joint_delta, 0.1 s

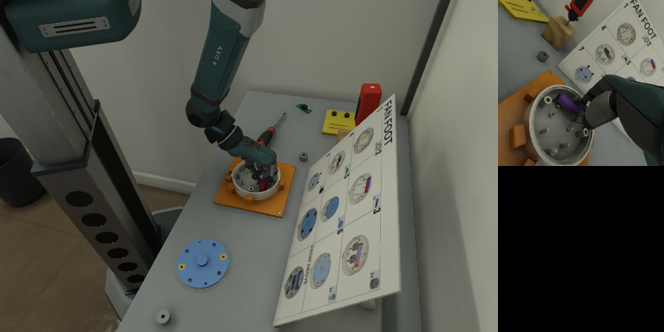R joints 34 85 120 -69 -6, 362 -190 38, 6 -11 -99, 87 -48 11, 3, tips 15 34 124, 16 60 125, 7 45 63. Torso joints 856. Base. Camera 248 -704 632, 11 69 -71, 98 -21 -5

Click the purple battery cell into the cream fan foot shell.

R500506493500500497t506536481i508464480m500500500 B500500500
